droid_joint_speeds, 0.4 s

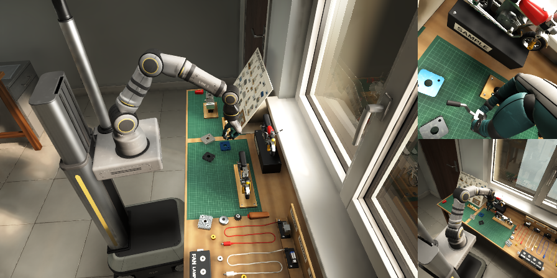R joints -14 30 -28 95 11 56 9, 470 -59 151, -53 18 -83, 73 -39 -55, 5, tips 13 26 105, 13 49 106, 5 38 53. Torso joints 527. Base. Camera 264 -956 998, 10 72 -68, 98 -19 -5

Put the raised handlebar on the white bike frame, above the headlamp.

[-0.17, 0.13, -0.54, -0.03, -0.10, -0.23, 0.90, 1.00, 0.000, 0.000, 0.000, 0.000, 0.000, 0.000, 0.000, 0.000, 0.000, -0.001, 0.000, 0.000, 0.000]
